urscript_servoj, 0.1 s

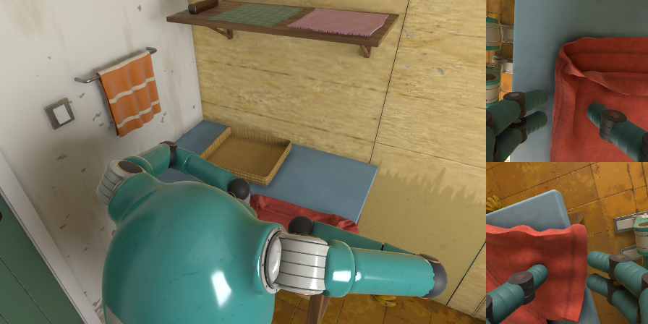R joints 50 58 -71 142 -133 96 106, 264 -195 803, 14 -10 -98, -96 24 -16, 35, tips 0 -26 145, 12 26 147, -12 25 146. L joints 69 39 -79 123 -121 88 104, 308 58 802, 8 -1 -100, 99 10 8, 36, tips 0 27 145, 12 -26 146, -12 -26 147. Torso joints 479. Base. Camera -355 -358 1718, 68 42 -60, 50 -87 -4
servoj([0.8801, 1.0140, -1.2365, 2.4728, -2.3227, 1.6760, 1.8473]) # right
rq_move(184) # right
set_thumb([0.000, -0.026, 0.145]) # right
set_index([0.012, 0.026, 0.147]) # right
set_middle([-0.012, 0.025, 0.146]) # right
servoj([1.1986, 0.6722, -1.3738, 2.1481, -2.1199, 1.5334, 1.8193]) # left
rq_move(183) # left
set_thumb([0.000, 0.027, 0.145]) # left
set_index([0.012, -0.026, 0.146]) # left
set_middle([-0.012, -0.026, 0.147]) # left
set_torso([0.479])
set_base([0.000, 0.000, 0.0000])

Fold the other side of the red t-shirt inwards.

servoj([0.8782, 1.0122, -1.2384, 2.4657, -2.3266, 1.6718, 1.8432]) # right
set_thumb([0.000, -0.027, 0.145]) # right
set_index([0.012, 0.026, 0.146]) # right
servoj([1.1957, 0.6712, -1.3761, 2.1450, -2.1242, 1.5307, 1.8174]) # left
rq_move(182) # left
set_thumb([0.000, 0.026, 0.145]) # left
set_index([0.012, -0.025, 0.146]) # left
set_base([0.000, 0.000, 0.0002])
